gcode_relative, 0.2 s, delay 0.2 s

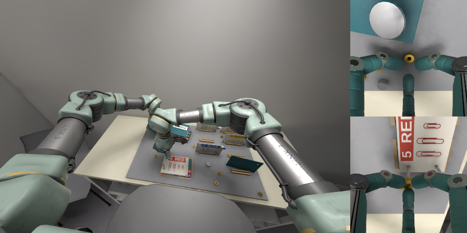R 425 108 85, 0 0 -100, -87 50 0, 11, tips 0 -14 132, 11 6 132, -12 7 132. L 586 200 40, 0 0 -100, -87 -50 0, 22, tips 0 18 132, 16 -9 133, -16 -10 133. Base. Camera 110 14 629, 74 11 -67, 15 -99 0

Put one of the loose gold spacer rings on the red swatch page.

T1 G91 G1 X-0.4 Y0.9 Z-5.0 A0.0 B0.0 C0.0 S0.0
T2 G91 G1 X0.0 Y0.0 Z0.0 A0.0 B0.0 C0.0 S21.3
